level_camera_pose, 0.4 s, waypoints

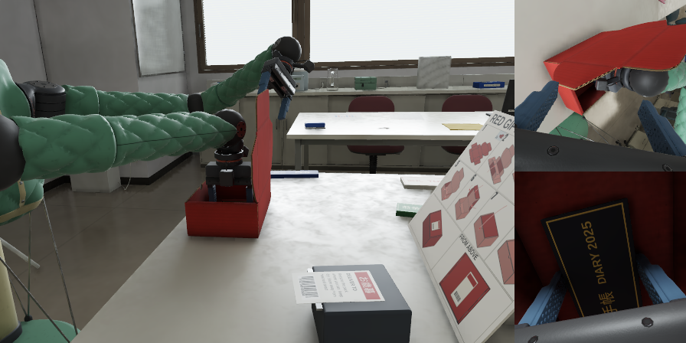R -75 366 936, 0 100 0, 99 0 -14, 79. L 38 124 1109, -25 67 -70, -53 -70 -48, 95. Base. Camera 1142, -1 28 96, 100 3 0
R481592484500600500599500486079 L509531527475567430447430452095 B500500500

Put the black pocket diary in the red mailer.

R481591484501600500599499486091 L510531527
